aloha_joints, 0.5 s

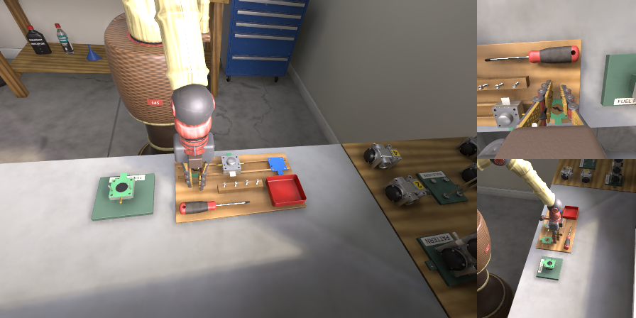R joints -16 30 32 86 0 31 12, 594 160 44, 0 0 -100, 6 -100 0, 17. Torso joints 263. Camera 952 172 601, -61 17 -77, 12 98 13
[-0.275, 0.526, 0.561, 1.505, 0.000, 0.546, 0.211, 0.13, 0.263]

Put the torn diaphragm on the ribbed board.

[-0.275, 0.535, 0.565, 1.501, 0.000, 0.535, 0.211, 0.10, 0.263]
